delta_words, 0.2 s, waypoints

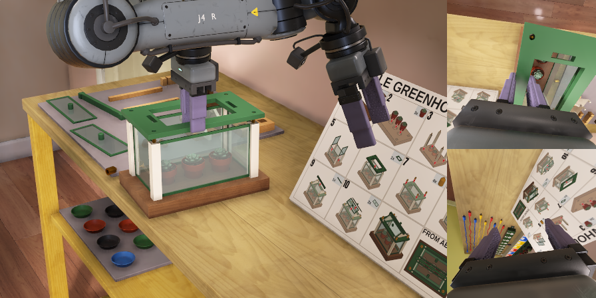R 228 427 1012, 35 92 -15, 39 0 92, 94. L -57 518 1247, 0 100 -1, -46 0 89, 26. Base. Camera 688, 0 42 91, 100 0 0

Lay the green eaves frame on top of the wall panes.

L down 5 tipaway 0 close 26
